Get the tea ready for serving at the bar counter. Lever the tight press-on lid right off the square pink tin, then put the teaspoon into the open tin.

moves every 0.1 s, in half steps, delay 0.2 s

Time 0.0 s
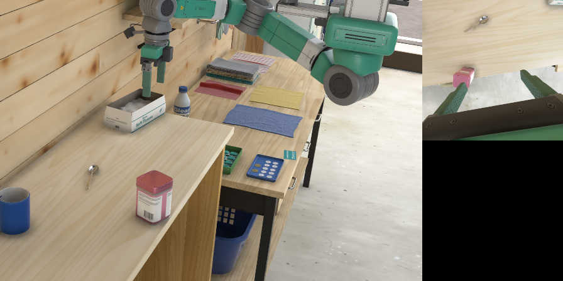C525 R473656657500600500524500597110e539611711

hold
B500505500
B501518500
B502533500
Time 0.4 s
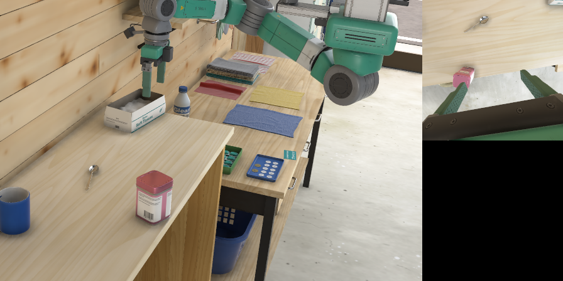C525 R473656657500600500524500597110e539611711

B502539500
B502535500
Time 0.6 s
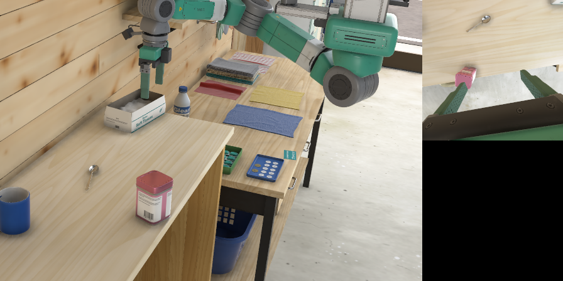C525 R471656652500600500524500597110e538611708

B501523500
hold
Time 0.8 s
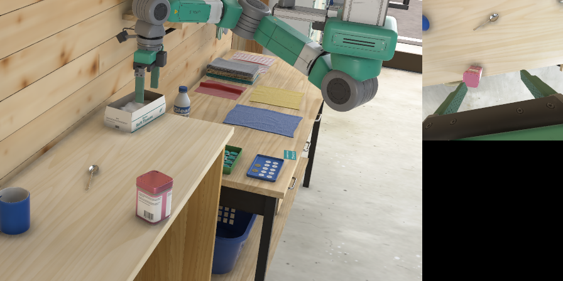C525 R469656644500600499524500597110e536611700

hold
hold
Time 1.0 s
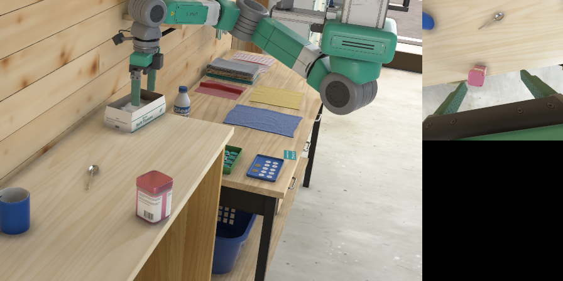C525 R468656639500600500524500597110e534611694

hold
hold
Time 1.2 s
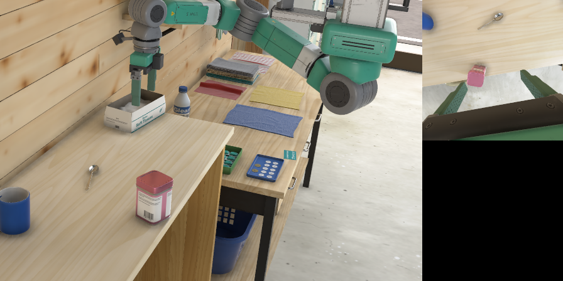C525 R468656640500600500524500597110e534611694

hold
R505506493501502504500
R512516484504504507500
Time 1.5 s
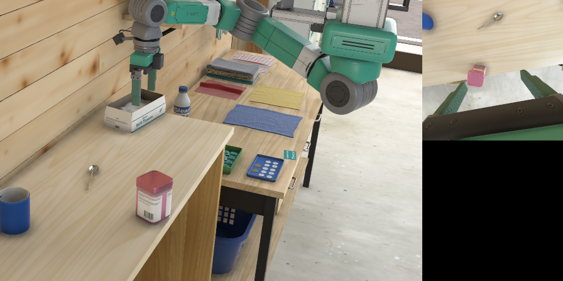C525 R468656640500600500524500597110e534611694

R524530467508508515500
R533540453510512523500
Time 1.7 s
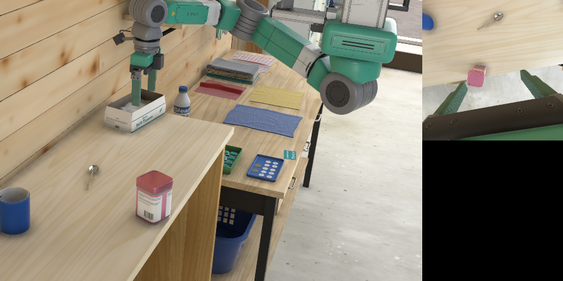C525 R468656640499600500525500597110e535611694

R541550444513516529500
R544552438514516530500e487508485
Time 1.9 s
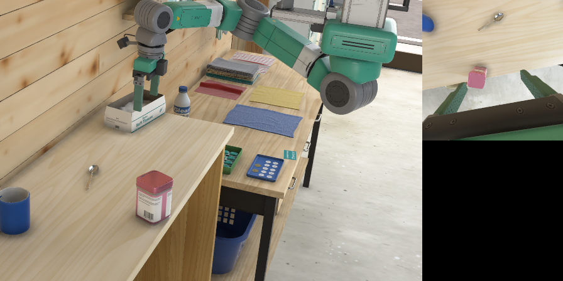C525 R470659636494600503527499596110e535610695

R547554436514516530500e474518472
R549554434514518533500e470506455
